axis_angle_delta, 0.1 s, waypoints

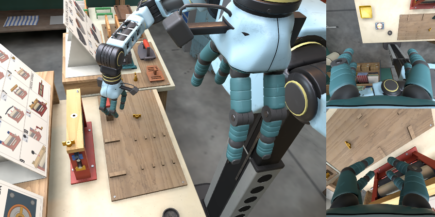R 401 -178 993, 1 0 -100, 52 85 1, 28, tips 19 -22 131, 19 22 131, -19 22 131, -19 -23 131. L 272 281 1418, 0 0 -100, 0 -100 0, 112, tips 19 66 131, 19 -66 131, -19 -66 131, -19 66 131. Base. Camera 418 487 1636, -21 -69 -69, -97 22 7

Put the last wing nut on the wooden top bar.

right position: -8.2 -10.0 -6.8; rotation: -0.02 0.04 1.00 16.5; gripper: 2.9; thumb: 0.0 -0.2 0.0; index: 0.0 0.0 0.0; middle: 0.0 0.1 0.0; ring: 0.0 0.0 0.0
left position: 0.0 0.0 0.0; rotation: 0.77 -0.64 -0.02 0.2
base: 0.0 0.0 0.0
